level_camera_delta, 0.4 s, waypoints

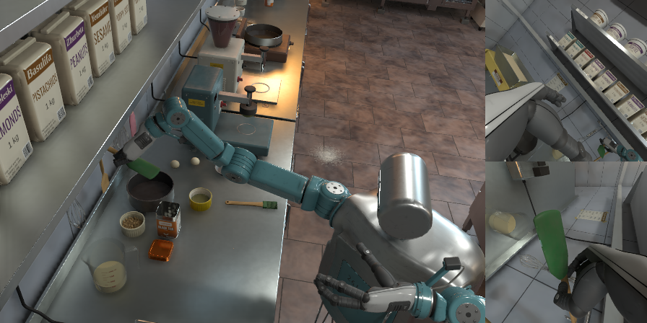R -304 810 983, -69 63 37, -39 11 -91, 5, tips 18 33 107, 18 59 108, 6 45 63. L 239 664 515, -64 -1 76, 76 -7 64, 96, tips 15 12 123, 21 -106 124, 4 -106 125. Camera 1227, 4 63 77, 100 -7 0

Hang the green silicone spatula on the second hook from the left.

R481568523515485542495t500503498i501495497m500500500 L500500500
